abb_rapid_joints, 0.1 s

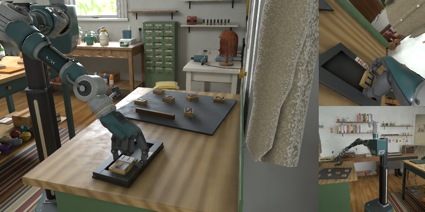R joints 42 97 -78 74 89 -20 13, 384 -706 34, -3 -11 -99, 89 -46 3, 66, tips 15 7 125, 24 90 125, 6 85 126, -10 41 61, -22 40 55. Torso joints 736. Base. Camera 428 -1354 429, 6 93 -35, 100 -7 -1
MoveAbsJ [42.4,96.6,-77.6,74.3,88.6,-20.0,13.3], vmax, fine, tool0;
g_MoveTo 66.0;
Set_thumb [15.2,6.7,124.6];
Set_index [23.9,89.8,125.4];
Set_middle [6.3,85.4,125.5];
Set_ring [-10.1,40.7,61.3];
Set_little [-21.5,39.8,55.1];
Set_torso [736.4];
Set_base [0.0,0.0,0.0];

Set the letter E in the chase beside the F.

MoveAbsJ [43.1,98.2,-76.0,76.3,88.0,-22.3,13.5], vmax, fine, tool0;
g_MoveTo 63.2;
Set_thumb [15.3,8.2,124.6];
Set_index [23.9,85.9,125.4];
Set_middle [6.2,85.9,125.5];
Set_ring [-10.2,41.1,64.1];
Set_little [-21.0,39.5,58.4];
Set_base [-0.1,0.0,0.0];
